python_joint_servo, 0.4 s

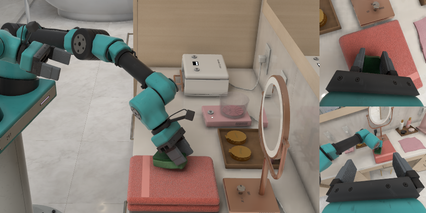R joints 18 -9 137 134 26 17, 455 -294 350, 95 13 -27, 14 -99 -1, 94. L joints -30 81 31 139 -39 34, 824 -278 95, 67 -16 -73, -23 -97 0, 39. Camera 1026 -1407 917, -21 84 -50, 97 25 2
right.servo_j([0.307, -0.165, 2.384, 2.333, 0.457, 0.294])
right.gripper.move(0.094)
left.servo_j([-0.515, 1.422, 0.539, 2.422, -0.689, 0.600])
left.gripper.move(0.039)

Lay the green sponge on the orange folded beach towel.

right.servo_j([0.307, -0.165, 2.384, 2.332, 0.457, 0.295])
left.servo_j([-0.507, 1.458, 0.487, 2.437, -0.693, 0.577])
left.gripper.move(0.037)
